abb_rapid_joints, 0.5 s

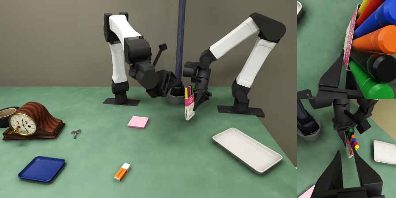R joints 38 10 100 70 39 61, 196 4 189, -48 62 -62, 50 78 38, 28. L joints 97 -16 146 44 122 -111, 161 80 51, 52 -13 -84, -42 -90 -11, 11. Camera 871 71 464, -86 -23 -46, -23 97 -5
T_ROB_R: MoveAbsJ [37.7,9.5,100.2,70.2,38.6,60.6], vmax, fine, tool0;
T_ROB_R: g_MoveTo 28.3;
T_ROB_L: MoveAbsJ [96.8,-15.6,146.5,44.3,122.4,-111.2], vmax, fine, tool0;
T_ROB_L: g_MoveTo 11.4;

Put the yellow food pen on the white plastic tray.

T_ROB_R: MoveAbsJ [43.1,5.9,105.7,61.8,37.8,76.8], vmax, fine, tool0;
T_ROB_L: MoveAbsJ [113.1,-24.4,147.2,60.8,127.1,-109.3], vmax, fine, tool0;
T_ROB_L: g_MoveTo 9.4;
